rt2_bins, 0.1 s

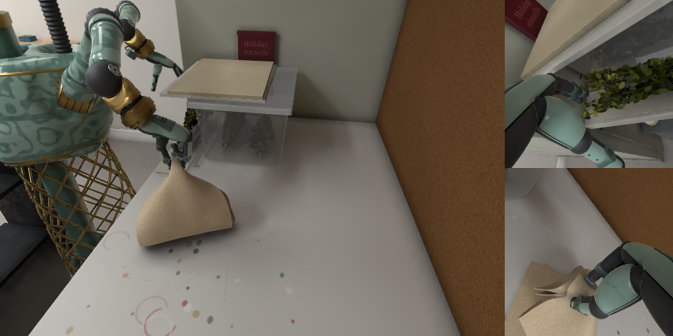R 264 -529 148, 1 0 -100, 91 -41 1, 5, tips 11 23 104, 14 43 105, 5 38 53. L 324 -54 148, 0 0 -100, -100 0 0, 81, tips 13 10 103, 18 -89 104, 3 -89 105. Camera 204 -1045 482, 32 76 -57, 92 -39 1

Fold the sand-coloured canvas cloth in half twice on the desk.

0 129 123 117 123 130 138 254 128 128 128 128 128 128 128 128 128 128 127 128 128 128 128 0 128 128 128 128 128 128 128 128 128
